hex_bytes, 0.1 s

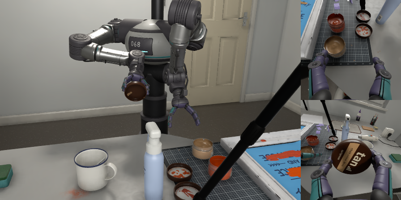R -46 278 827, 4 36 -93, -95 -29 -15, 65, tips 0 -38 97, 8 38 98, -8 40 98. L 108 376 775, 12 71 -69, -99 2 -16, 82, tips 0 47 96, 8 -46 97, -8 -46 97. Camera 1219, 0 36 93, 100 0 0

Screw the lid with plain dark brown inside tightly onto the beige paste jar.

7F58087FE83377F74763D8008008008008008008008008007BC7C58428608C57C804B800800800800800800800800800
